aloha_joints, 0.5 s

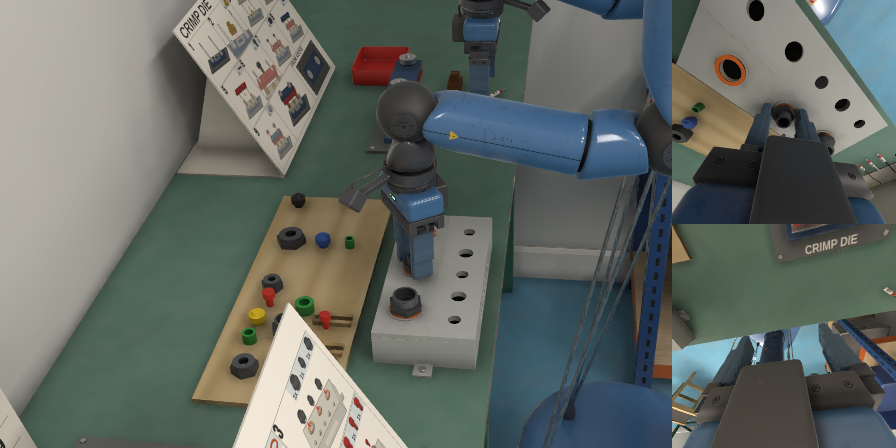R joints -14 -16 130 0 -114 14, 315 -159 130, 0 0 -100, 0 -100 0, 94. L joints 2 -10 112 0 -102 -150, 372 227 59, 0 0 -100, -54 84 0, 36. Torso joints 810. Base. Camera 181 1307 857, 22 -80 -55, -97 -21 -8
[0.039, -0.174, 1.954, -0.001, -1.780, -2.613, 0.39, -0.238, -0.276, 2.269, 0.000, -1.993, 0.238, 1.00, 0.810, 0.000, 0.000, 0.000]

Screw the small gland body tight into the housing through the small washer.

[0.040, -0.174, 1.954, 0.000, -1.781, -1.590, 0.39, -0.238, -0.276, 2.269, 0.000, -1.993, 0.238, 1.00, 0.810, 0.000, 0.000, 0.000]
